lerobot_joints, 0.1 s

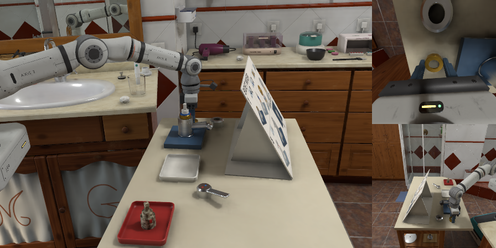R joints -21 73 38 0 69 -148, 764 268 17, 0 0 -100, -19 -98 0, 46. Torso joints 487. Camera 589 -966 533, 11 91 -39, 99 -14 -4
{"j1.pos": -20.9, "j2.pos": 72.9, "j3.pos": 38.1, "j4.pos": 0.0, "j5.pos": 68.8, "j6.pos": -148.3, "grip.pos": 42, "t1.pos": 486.6}

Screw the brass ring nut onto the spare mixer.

{"j1.pos": -20.8, "j2.pos": 70.6, "j3.pos": 39.3, "j4.pos": 0.0, "j5.pos": 70.0, "j6.pos": -148.4, "grip.pos": 32, "t1.pos": 486.7}
